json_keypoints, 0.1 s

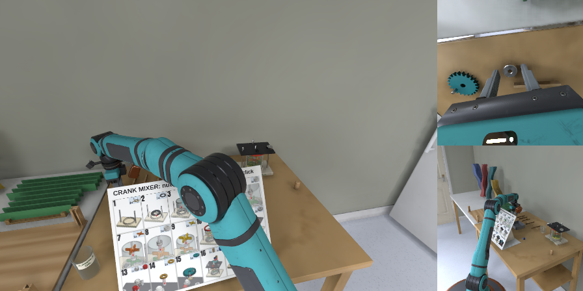R 577 736 823, 0 -1 -100, 93 37 0, 46. Base. Camera -66 252 1393, 88 6 -47, 7 -100 -1
{"arm": {"points": [577.4, 736.2, 942.6, 546.6, 723.5, 822.7, 607.8, 747.6, 822.4]}, "base": [0.0, 0.0, 0.000]}

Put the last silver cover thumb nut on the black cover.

{"arm": {"points": [577.2, 736.7, 935.6, 546.5, 724.1, 815.7, 607.6, 748.2, 815.5]}, "base": [0.0, -0.1, 0.000]}
